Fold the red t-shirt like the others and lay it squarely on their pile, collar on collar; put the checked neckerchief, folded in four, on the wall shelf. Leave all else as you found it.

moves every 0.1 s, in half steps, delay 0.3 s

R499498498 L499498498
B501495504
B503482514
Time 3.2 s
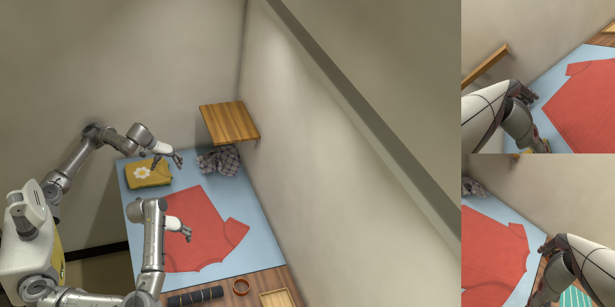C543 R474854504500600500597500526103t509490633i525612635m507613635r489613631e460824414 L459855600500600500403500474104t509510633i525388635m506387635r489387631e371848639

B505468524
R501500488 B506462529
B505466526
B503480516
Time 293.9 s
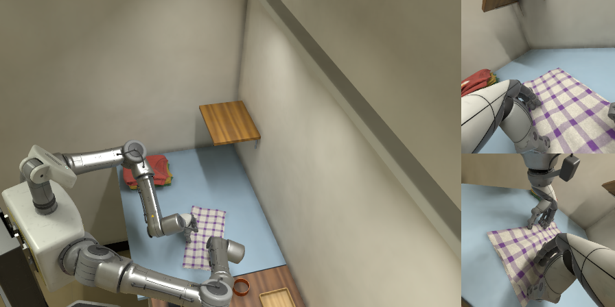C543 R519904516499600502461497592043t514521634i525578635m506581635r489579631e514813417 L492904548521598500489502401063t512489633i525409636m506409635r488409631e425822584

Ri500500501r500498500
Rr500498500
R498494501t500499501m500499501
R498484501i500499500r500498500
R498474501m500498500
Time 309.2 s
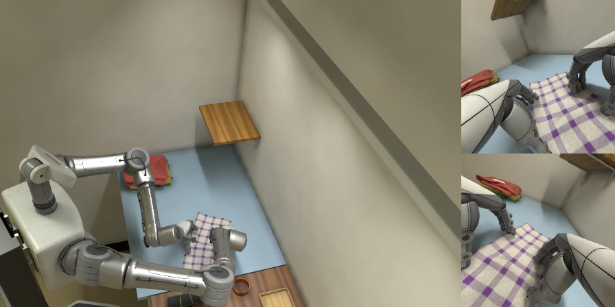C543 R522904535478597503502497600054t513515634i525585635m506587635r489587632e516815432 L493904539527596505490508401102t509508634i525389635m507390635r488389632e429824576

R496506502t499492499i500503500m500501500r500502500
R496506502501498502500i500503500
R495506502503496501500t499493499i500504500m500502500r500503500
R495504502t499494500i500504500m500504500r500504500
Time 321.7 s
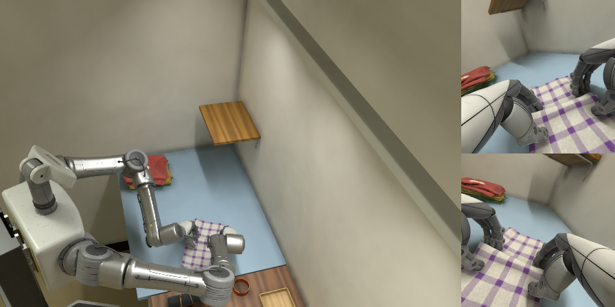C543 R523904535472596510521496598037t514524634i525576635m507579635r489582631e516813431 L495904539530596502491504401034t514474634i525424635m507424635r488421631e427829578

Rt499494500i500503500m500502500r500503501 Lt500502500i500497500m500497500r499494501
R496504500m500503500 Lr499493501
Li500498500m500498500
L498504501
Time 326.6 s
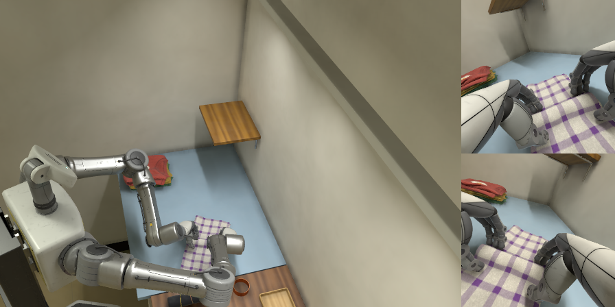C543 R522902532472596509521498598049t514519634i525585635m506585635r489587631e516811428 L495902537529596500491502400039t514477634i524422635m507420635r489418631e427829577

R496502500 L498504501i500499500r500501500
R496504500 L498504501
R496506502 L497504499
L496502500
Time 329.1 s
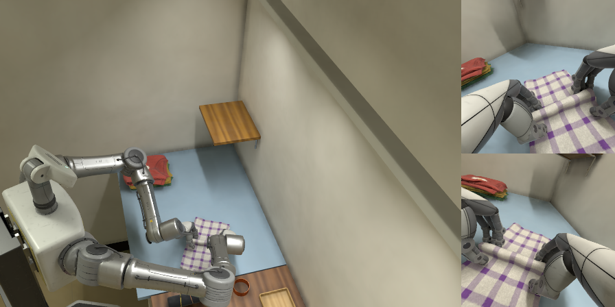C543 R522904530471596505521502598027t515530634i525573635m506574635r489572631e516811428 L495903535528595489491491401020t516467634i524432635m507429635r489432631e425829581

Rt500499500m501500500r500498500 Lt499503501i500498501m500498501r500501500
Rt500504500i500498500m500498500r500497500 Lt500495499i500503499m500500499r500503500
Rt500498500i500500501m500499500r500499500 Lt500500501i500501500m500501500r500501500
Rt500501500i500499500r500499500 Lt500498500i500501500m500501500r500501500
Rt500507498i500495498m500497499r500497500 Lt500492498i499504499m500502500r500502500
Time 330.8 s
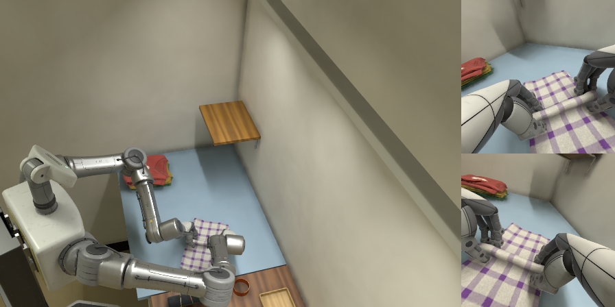C543 R522904530471596505521502598011t517538634i525565635m507566635r489564631e516811428 L494903535528595489491491401011t517462634i525436635m507434635r489437632e425829581

Rt502523489i498486494m499493497r500499500 Lt502478491i498513495m499506497r500502500
Rt502523489r500499500 Lt502475488i498514494m499508497
Rt502524488i498485494m499492497r500498500 Lt503474487i498515493
R498496501t502524488i499484494 L497500499t503474487i497516493m500508497r500501500
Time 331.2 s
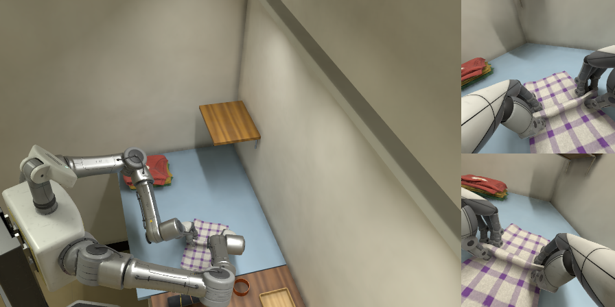C543 R522904530471596505521502598000t518545632i524561634m507563634r489560631e516811428 L494903535528595489491491401001t518455633i524440634m507437634r489440632e425829581

Rt502524488m500492497 Lt503474487
Rt502525488 Lt503473487i497517493r500501500
R496498500t503525488i497484493m500491497r500499500 Lt503473487r500501500
Rt503526488 Lt503473487m500508497
Rt503526488i497483493r500499500 Lt503473486i498518492r500501500
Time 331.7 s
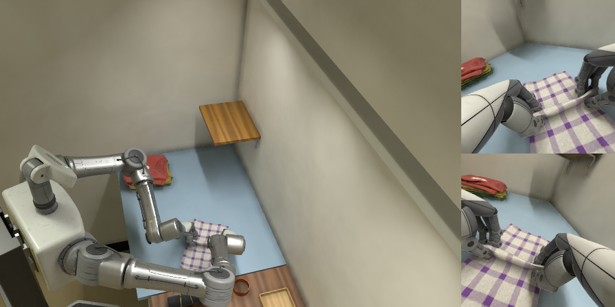C543 R523903530471596505521502598000t518545632i525560635m506562634r489558631e516811428 L494903535528595489491491401000t518454632i524439635m506439634r489442632e425830580

Rt503526488m499490496r500499500 Lt503473486
Rt503526487r500499500 Lt503473486i498519492m499509496r500501500
Rt503527487i496482492m500489495r500498500 Lt503473486
Rt503527487m500489495 Lt503473486
Rt503527487 Lt503472486
Rt503527487 Lt503473486
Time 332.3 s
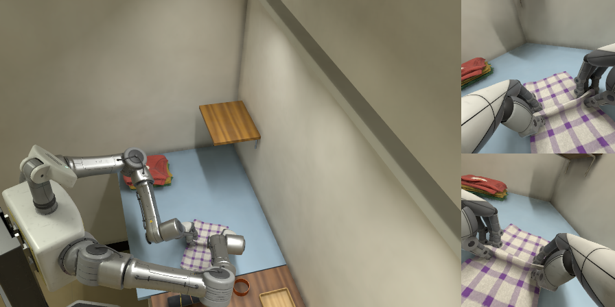C543 R523903530471596505521502598000t518546632i526560635m506562635r489557631e516811428 L494903535528595489491491401000t518454633i525439635m506438635r489443632e425830580

Rt503527487m499488495 Lt503473486
Rt503527487 Lt503473487r500501500
Rt503527487 Lt503473487
Rt503527486 Lt503473486
Rt503527486 Lt503473486
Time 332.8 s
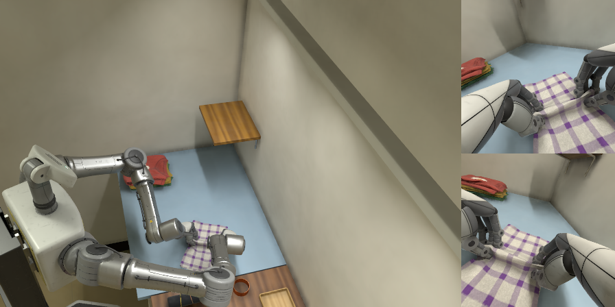C543 R523903530471596505521502598000t518546632i528560635m506562636r489555631e516811428 L494903535528595489491491401000t518453632i527440635m506440634r489444632e425830580

Rt503527486 Lt503473486i495519492
Rt503527486 Lt503473486
Rt503527486 Lt503473486
Rt503527486 Lt503473486m500508497
Rt503527486 Lt503473486
Rt503527486 Lt503473486
Rt503527486 Lt503473486m500508496r500501500
Rt503527486 Lt503473486
Rt503527486 Lt503472486
Rt503527486 Lt503472486
Rt503527486 Lt503472486
Rt503527486 Lt503473486i495520492
Rt503527486 Lt503472486
Rt503527486 Lt503472486
Rt503527486 Lt503472486m500509496
R496496500t503527486 L496494500t503472486
R496488502t503527486 L496486500500502500500t503472485r500501500
R496476502t503527486 L497478499t503472486
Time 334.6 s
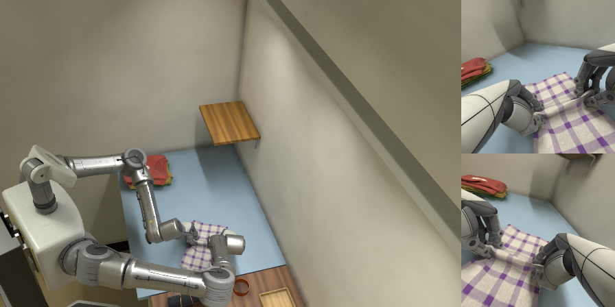C543 R523903530471596505521502598000t518546632i528560635m506562636r489555631e516811428 L494903535528595489491491401000t518453633i528440636m506440634r489445632e425830580

R496468502500502500500t503527486 L498470501502502499500t503472486
R497464499t503527486 L498464501t503472486e504476505
R497460499t503527486 L496460502t503472485i493520491e503472507
R496456500t503527486 L497458499t503472485
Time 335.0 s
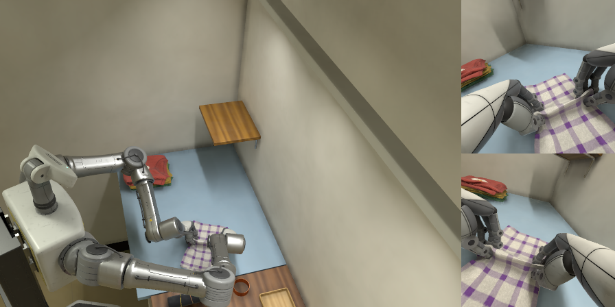C543 R523900530471596505521502598000t518546632i528560635m506562636r489555631e516809427 L494900534528595489490491401000t518452633i528440636m507440635r489446632e425828581

R496454502t503527486 L497456499500502500500t503472486
R496452502t503527486 L498454501t503472485i501523490
R496452500t503527486e499476498 L496452502503500501500t503472485
R497450499t503527486e498472496 L496452500503500501500t503472485
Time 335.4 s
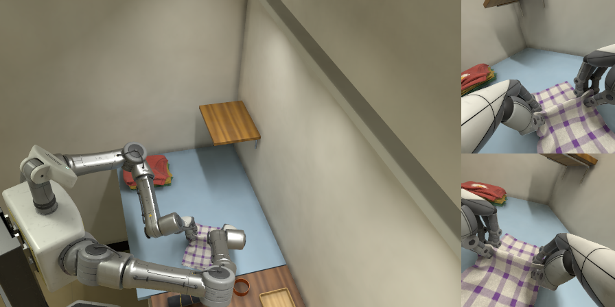C543 R523893530471596505522502598000t518546632i528560635m506562636r489555631e516805425 L494893535529595489490492401000t518452633i520438636m506442634r489446632e426823582

R496450500t503527486e498476496 L498452501502502499500t503472485
R496452500t503527486e498478496 L498452501t503472485
R498452501t503527486 L498452501t503472485
R496454500t503527486 L498452501t503472485
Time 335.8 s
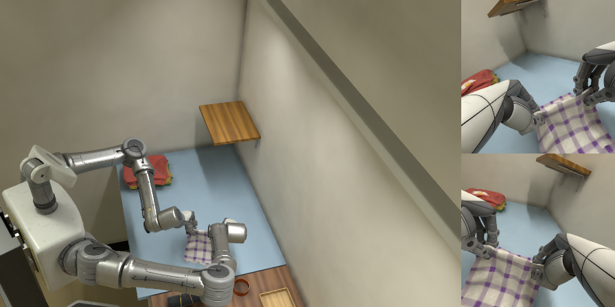C543 R523882530471596505522502598000t518546632i528560635m506562636r489555631e516798423 L494882535528595490489493401000t518452633i518438636m506443634r489446632e426816584

R496456500t503527486 L496454500502502499500t503472485
R496456500t503527486 L496458500t503472485e503472501
R498458501t503527486 L497460499t503472485e504474498
R498464501t503527486 L497464499501500502500t503472485e502480499
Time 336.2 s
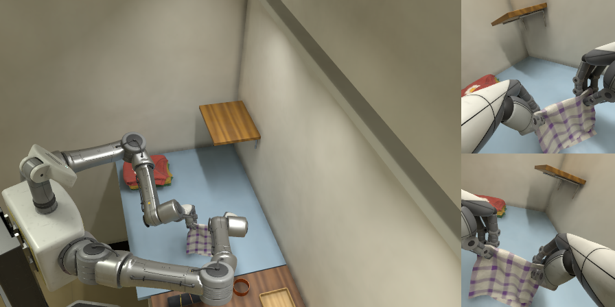C543 R522873530471596505522502598000t518546632i528560635m506562636r489555631e515793421 L494872535528595490488493401000t518452633i518438636m506443634r489446632e426811585

R496470502t503527486 L498468501t503472485e502482499
R496474500t503527486 L496476502t503472485e502486499
Rt503527486 L496484502t503472485
Rt503527486 Lt503472485
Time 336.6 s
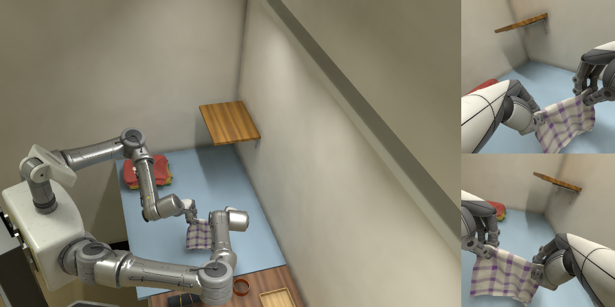C543 R523865530471596505522501598000t518546632i528560635m506562636r489555631e514790420 L494865535528595491487494401000t518452633i518438636m506443634r489446632e426807585

Rt503527486 Lt503472485
R498498501t503527486 Lt503472485
Rt503527486 Lt503472485
Rt503527486 Lt503472485
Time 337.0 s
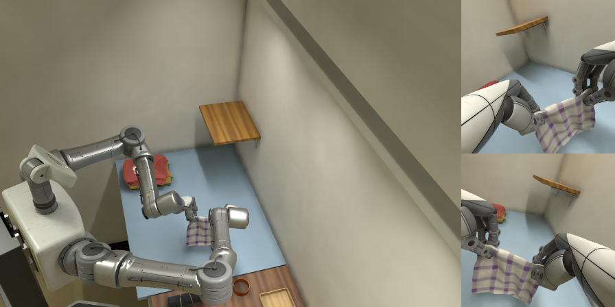C543 R522862530471596505522502598000t518546632i528560635m506562636r489555631e514789420 L494862535528596491487494401000t518452633i518438636m506443634r489446632e426804585

Rt503527486 Lt503472485
Rt503527486 Lt503472485
Rt503527486 Lt503472485
Rt503527486 Lt503472485
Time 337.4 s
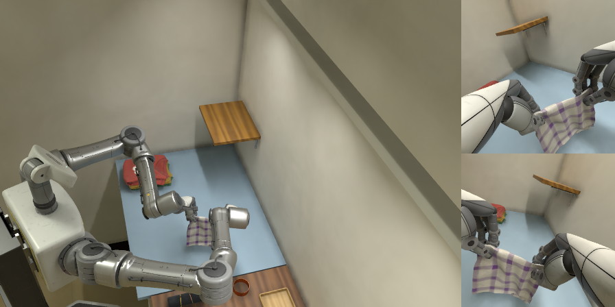C543 R523862530471596505522502598000t518546632i528560635m506562636r489555631e514789420 L494862535528596491487494401000t518452633i518438636m506443634r489446632e426804585

Rt503527486 Lt503472485
Rt503527486 Lt503472485
Rt503527486 Lt503472485
Rt503527486 Lt503472485
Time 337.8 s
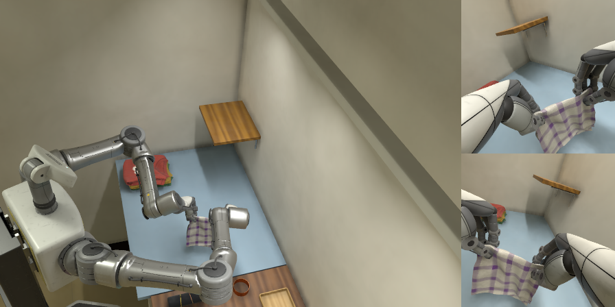C543 R523862530471596505522502598000t518546632i528560635m506562636r489555631e514789420 L494862535528596491487494401000t518452633i518438636m506443634r489446632e426804585

Rt503527486 Lt503472485
Rt503527486 Lt503472485
Rt503527486 Lt503472485
Rt503527486 Lt503472485
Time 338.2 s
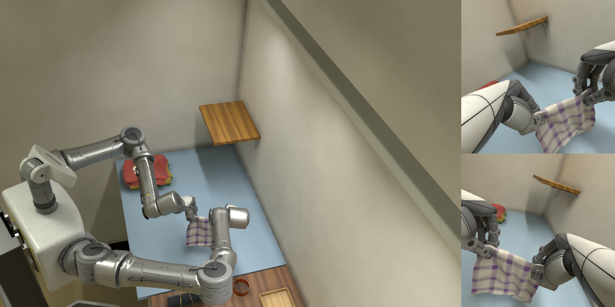C543 R523862530471596505522502598000t518546632i528560635m506562636r489555631e514789420 L494862535528596491487494401000t518452633i518438636m506443634r489446632e426804585

Rt503527486 Lt503472485
Rt503527486 Lt503472485
Rt503527486 Lt503472485
Rt503527486 Lt503472485
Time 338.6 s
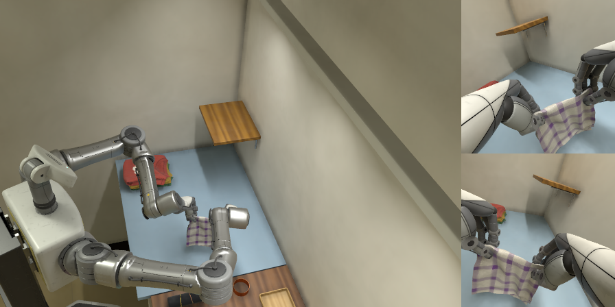C543 R523862530471596505522502598000t518546632i528560635m506562636r489555631e514789420 L494862535528596491487494401000t518452633i518438636m506443634r489446632e426804585

Rt503527486 Lt503472485
Rt503527486 Lt503472485
R495492504t503527486 L496494506501502497500t503472485
R494486511502504499500t503527486 L497486517502504499500t503472485
R493480518502506499500t503527486 L496480526502506499500t503472485
R493476523503508501500t503527486 L495476528504508498500t503472485
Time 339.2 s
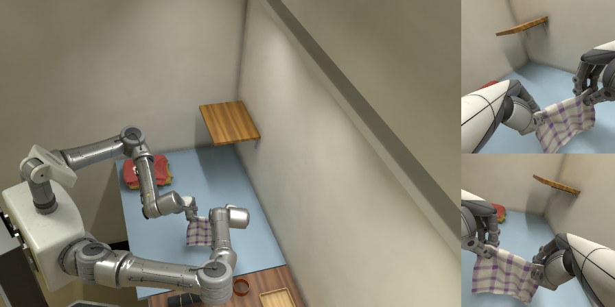C543 R523862530471596505522502598000t518546632i528560635m506562636r489555631e514789420 L494862535528596491487494401000t518452633i518438636m506443634r489446632e426804585

R492472526504508500500t503527486 L495474533504510498500t503472485
R493470527504508498500t503527486e501488517 L495472537504510498500t503472485
R492470530504510498500t503527486e501484522 L494470540504510500500t503472485
R491468533504512498500t503527486 L494468544504510500500t503472485
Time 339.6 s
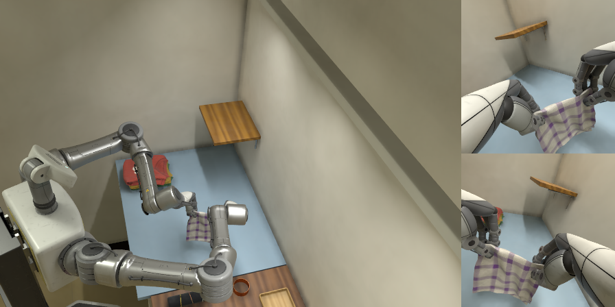C543 R522859533471595507526501597000t518546632i528560635m506562636r489555631e514788421 L494859540528596492483497402000t518452633i518438636m506443634r489446632e423802589

R489466534505512498500t503527486 L494466546504512498500t503472485
R490464535505512498500t503527486 L493464549505512498500t503472485e465474533
R489464538506512499500t503527486 L492464552505514498500t503472485e459470536
R488464541506512499500t503527486 L494464555505514498500t503472485
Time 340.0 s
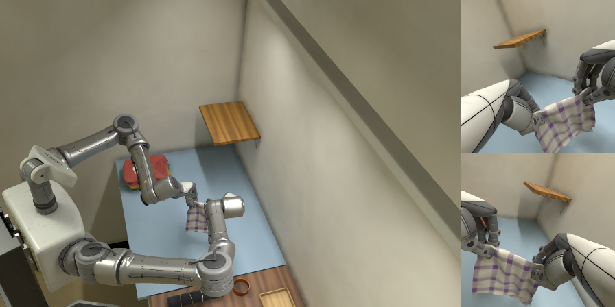C543 R521853540473595512533498594000t518546632i528560635m506562636r489555631e514785424 L493853548528596492475499403000t518452633i518438636m506443634r489446632e418797596

R487464543505514498500t503527486 L493464558505514498500t503472485
R487464543505514498500t503527486 L493462558505514498500t503472485
R485464544505514498500t503527486 L493462558505516498500t503472485
R485462544505516498500t503527486 L492462561505516498500t503472485
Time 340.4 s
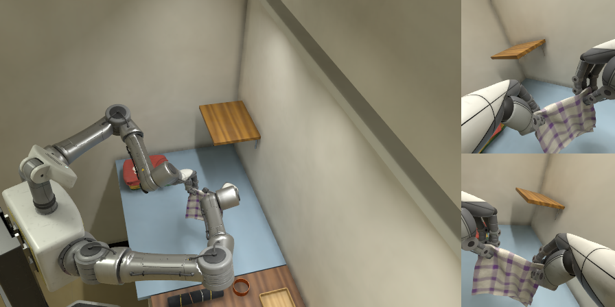C543 R519844550475595519542493590000t518546632i528560635m506562636r489555631e515783430 L493844561528596493464504407000t518452633i518438636m506443634r489446632e406790605

R483462545505516498500t503527486 L493464562505516498500t503472485
R484464547507516497500t503527486 L491464563505516498500t503472485e445484529
R482466548507516497500t503527486 L491466563506516495500t503472485e442484528
R480466548505516496500t503527486 L491466563506516495500t503472485
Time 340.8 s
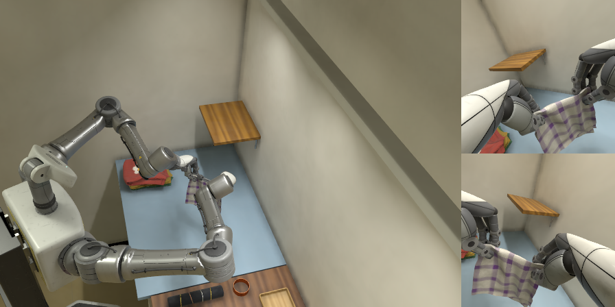C543 R517838558478595524551490586000t518547632i528560635m506562636r489555631e515783435 L492838572529596494455508411000t518452633i518438636m506443634r489446632e398787610

R480466548505516496500t503527486 L491466563505516496500t503472485
R480468548506516495500t503527486 L491468563505516496500t503472485
R478470549506518495500t503527486e493496558 L491470563506516495500t503472485
R478472549505518496500t503527486 L490470561506516495500t503472485
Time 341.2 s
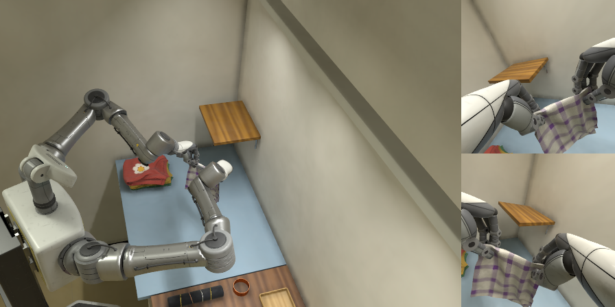C543 R514831569483594530560486578000t518547632i528560635m506562636r489555631e515783444 L491831585530595495445513418000t518452633i518438636m506443634r489446632e386784616

R479472547505516496500t503527487 L490470561504516494500t503472485
R479470547505516496500t503527487 L491472559504516494500t503472485
R479472547505516496500t503527486r500499500 L493472558505516496500t503472485e462494508
R478476545505514496500t503527486i494482492m500488494 L493474558505514496500t503472485e466494507
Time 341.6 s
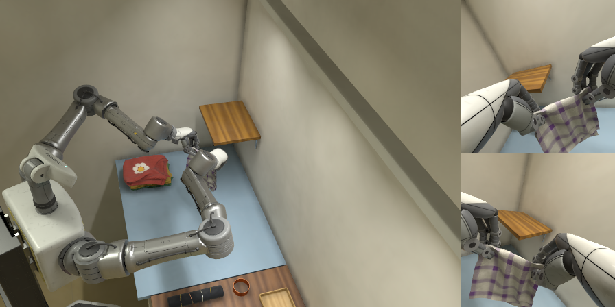C543 R510824580490593535569481569000t518547632i528560635m506562636r489555631e514782455 L489824599532595495436518426000t518452633i518438636m506443634r489446632e374783620

R480476544506514495500t503527486 L492474556504514494500t503472485e468496506
R481478541505516496500t503527486 L492476552504514494500t503472485
R481478541505514496500t503527486 L492478550504514494500t503472485
R480480539505514496500t503527486 L493480549505514496500t503472485
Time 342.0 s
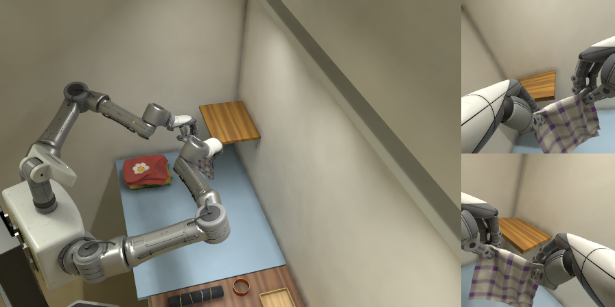C543 R506819590497592539576477561000t518547632i528560635m506562636r489554631e510780467 L488819612534594494428522434000t518452633i518438636m506443634r489446632e365781622

R481482537505514496500t503527486e472488554 L494482546505512496500t503472485
R482482534502512495500t503527486e471488552 L495482544504512494500t503472485
R483484532502512495500t503527486e472496550 L494484540502512495500t503472485
R483484532503512497500t503527486 L494484536503510497500t503472485
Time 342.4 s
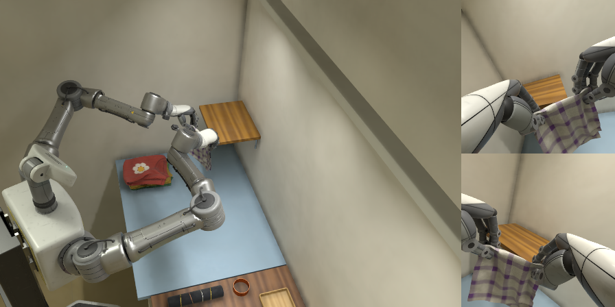C543 R503815600504591541582473551000t518547632i528560635m506562636r489554631e506779479 L487815624537593493422526443000t518452633i518438636m506443634r489446632e359781623

R486486528503510497500t503527486 L495486533503508497500t503472485
R486488524503508497500t503527486 L496486530503508497500t503472485
R487490521503508497500t503527486 L496488526503508497500t503472485
R488490518503508497500t503527486 L496490521503506497500t503472485
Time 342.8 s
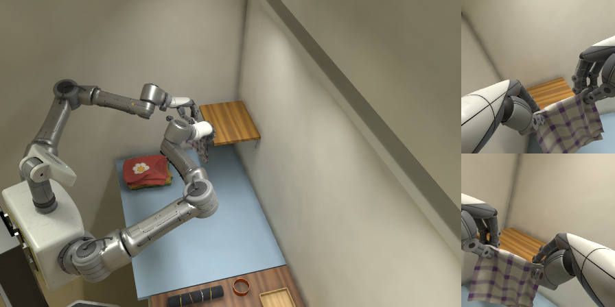C543 R499812608510590542585470543000t518547632i528560635m506562636r489554631e500777489 L486812633539592491418530451000t518452633i518438636m506443634r489446632e355780623

R494492511t503527486 L497494512501504497500t503472485
R496496502t503527486 L497496503t503472485
Rt503527486 Lt503472485
Rt503527486 Lt503472485
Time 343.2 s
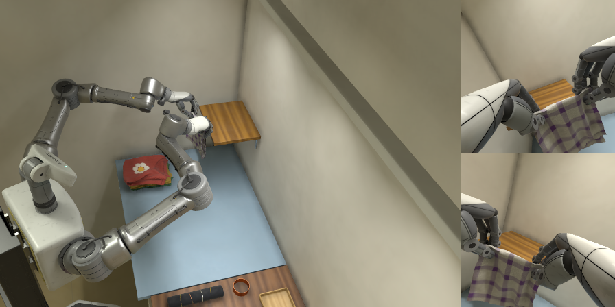C543 R497809614515589543587468537000t518547632i528560635m506562636r489554631e494777497 L485809640541591490416533456000t518452633i518438636m506443634r489446632e354779623

Rt503527486 Lt503472485
Rt503527486 Lt503472485
Rt503527486 Lt503472485
R502498495t503527486 L499500494t503472485
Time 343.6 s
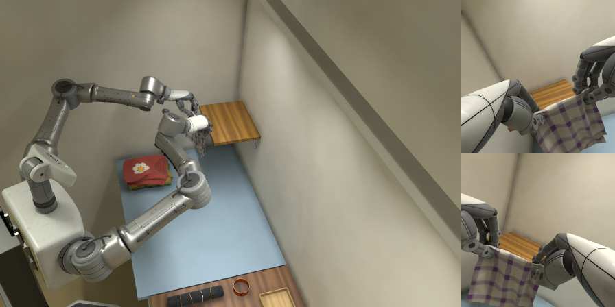C543 R497809614515589543587467537000t518547632i528560635m506562636r489554631e494777497 L485809640541591490416533457000t518452633i518438636m506443634r489446632e354779623

R501498493t503527486 Lt503472485
Rt503527486 Lt503472485
Rt503527486 Lt503472485
Rt503527486 Lt503472485
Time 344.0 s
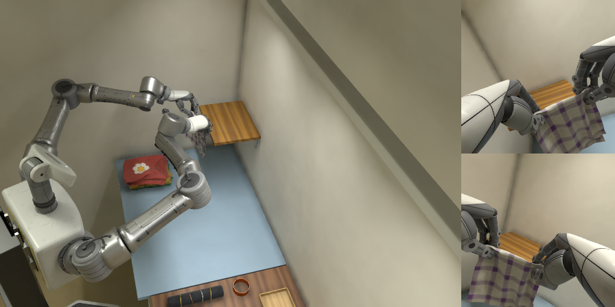C543 R497809614515589543587467537000t518547632i528560635m506562636r489554631e494777497 L485809640541591490416533457000t518452633i518438636m506443634r489446632e354779623

Rt503527486 Lt503472485
Rt503527486 Lt503472485
R501498497t503527486 L501498497t503472485
R505498502t503527486 L504498500500502500500t503472485
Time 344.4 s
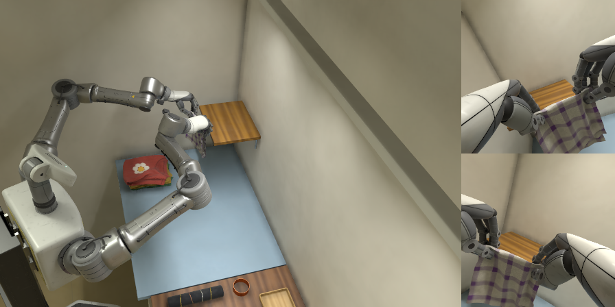C543 R497809614515589543587467537000t518547632i528560635m506562636r489554631e494777497 L485810640541591490416533457000t518452633i518438636m506443634r489446632e354779623

R508500507502502499500t503527486 L510498507502502499500t503472485
R511502510t503527486 L512500512t503472485
R513502514504502498500t503527486 L515502515502500499500t503472485e525500497
R515500515t503527486 L518500516504502498500t503472485
R519500513503502497500t503527486 L522500514504502498500t503472485
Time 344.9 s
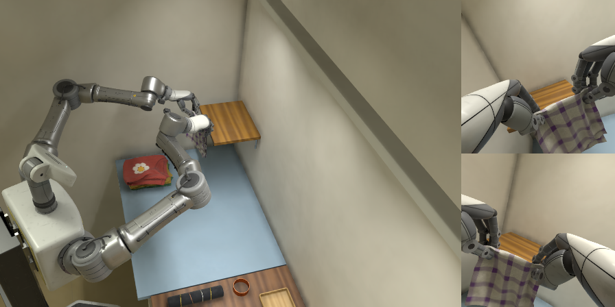C543 R499810616516589543587467536000t518547632i528560635m506562636r489554631e494778498 L487810642541591490416533458000t518452633i518438636m506443634r489446632e356780623

R523502512503502497500t503527486e490508513 L524502514503502497500t503472485
R525504511503502497500t503527486 L527502512503502497500t503472485
R527502507503502497500t503527486 L528502509503500497500t503472485
R529504507503502497500t503527486 L532502508503500497500t503472485
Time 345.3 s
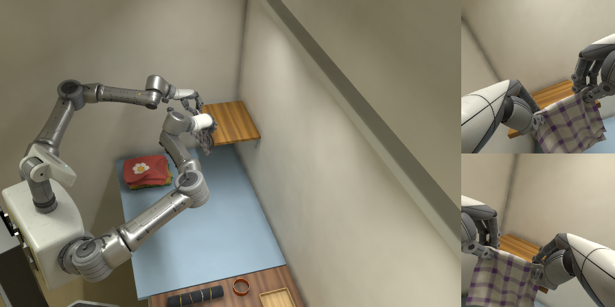C543 R502810620518588544587465534000t518547632i528560635m506562636r489554631e492779500 L491811646542591491416535459000t518452633i518438636m506443634r489446632e360780623

R531504506503500497500t503527486 L532504508502500495500t503472485
R532504508503500497500t503527486 L534506507502502495500t503472485
R532504508503502497500t503527486 L532506508t503472485
R531506506502502495500t503527486 L532504508503500497500t503472485
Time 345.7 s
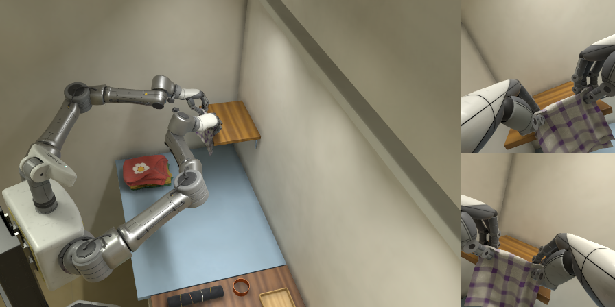C543 R508812622520587545587463533000t518547632i528560635m506562636r489554631e491781502 L497812649544590492416537461000t518452633i518438636m506443634r489446632e366782622

R530506504502502495500t503527486 L533504505503500497500t503472485
R530506504503502497500t503527486e492514512 L533504505503500497500t503472485
R530504504503500497500t503527486e492510512 L530504504502500495500t503472485
R528504503503500497500t503527486 L528504503502500495500t503472485
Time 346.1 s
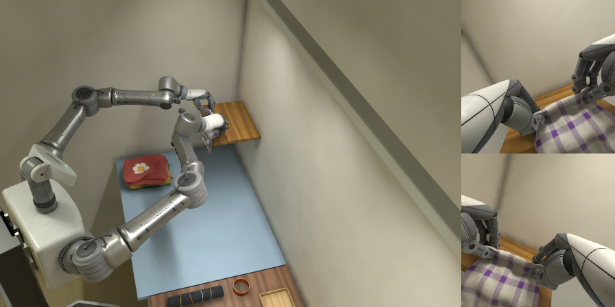C543 R516813625523586546586460532000t518547632i528560635m506562636r489554631e491784503 L506814652546588492417540462000t518452633i518438636m506443634r489446632e376785620

R523504503503500497500t503527486 L523504503t503472485
R523504503t503527486 L521504504503500497500t503472485
R521502502501500497500t503527486 L520504500t503472485
R514500498t503527486 L513502499t503472485
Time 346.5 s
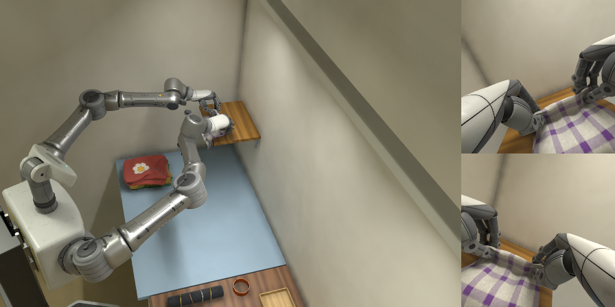C543 R522815627525585547585458531000t518547632i528560635m506562636r489554631e490785504 L511815653548587493417542463000t518452633i518438636m506443634r489446632e381787619

R507500497t503527486 L507500497t503472485e524500489
R500498496502500499500t503527486 Lt503472485e516500493
Rt503527486 Lt503472485
Rt503527486 Lt503472485
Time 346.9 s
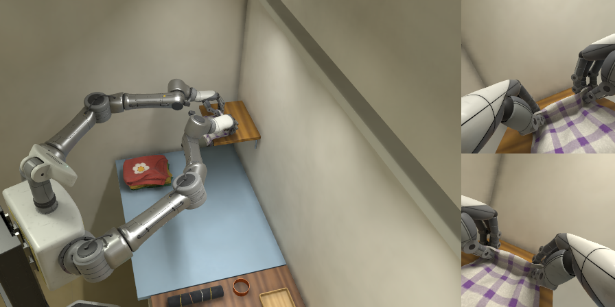C543 R526816628526584547585457531000t518547632i528560635m506562636r489554631e490787505 L516816655549587493418544463000t518452633i518438636m506443634r489446632e387789617

Rt503527486 Lt503472485
Rt503527486 Lt503472485
Rt503527486 L497496493t503472485
Rt503527486 L497494493t503472485
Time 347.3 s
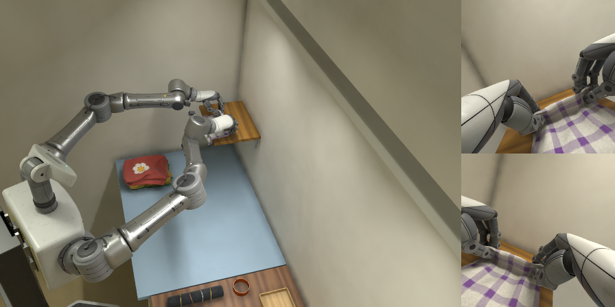C543 R526816628526584547585456531000t518547632i528560635m506562636r489554631e490787505 L516816655549587493418544463000t518452633i518438636m506443634r489446632e387789617

Rt503527486 Lt503472485
Rt503527486 Lt503472485
Rt503527486 L499498494t503472485
Rt503527486 Lt503472485
